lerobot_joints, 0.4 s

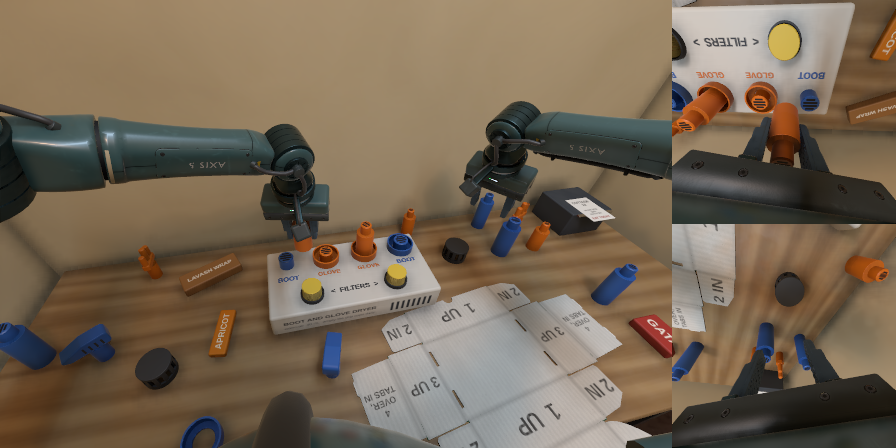R joints 101 54 -111 82 -103 76 -98, 564 -413 159, 21 -28 -94, 78 62 -1, 54. L joints 100 9 -110 79 -91 66 -118, 545 -6 150, 27 -4 -96, 17 99 0, 36. Torso joints 365. Base. Head -8 41. Camera 113 -12 541, 75 -11 -66, -14 -99 0
{"right_j1.pos": 100.7, "right_j2.pos": 53.7, "right_j3.pos": -110.9, "right_j4.pos": 81.9, "right_j5.pos": -102.7, "right_j6.pos": 75.7, "right_j7.pos": -97.6, "right_grip.pos": 49, "left_j1.pos": 100.1, "left_j2.pos": 9.4, "left_j3.pos": -109.8, "left_j4.pos": 79.4, "left_j5.pos": -90.8, "left_j6.pos": 66.4, "left_j7.pos": -118.3, "left_grip.pos": 33, "t1.pos": 365.0, "forward.pos": 0.0, "left.pos": 0.0, "turn_left.pos": 0.0, "pan.pos": -8.1, "tilt.pos": 40.9}

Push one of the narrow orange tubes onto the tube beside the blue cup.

{"right_j1.pos": 97.6, "right_j2.pos": 57.5, "right_j3.pos": -109.9, "right_j4.pos": 68.4, "right_j5.pos": -100.7, "right_j6.pos": 71.3, "right_j7.pos": -111.0, "right_grip.pos": 49, "left_j1.pos": 97.4, "left_j2.pos": 1.4, "left_j3.pos": -109.6, "left_j4.pos": 70.9, "left_j5.pos": -90.5, "left_j6.pos": 66.0, "left_j7.pos": -120.2, "left_grip.pos": 28, "t1.pos": 364.5, "forward.pos": -0.2, "left.pos": 0.0, "turn_left.pos": 0.0, "pan.pos": -8.1, "tilt.pos": 40.9}
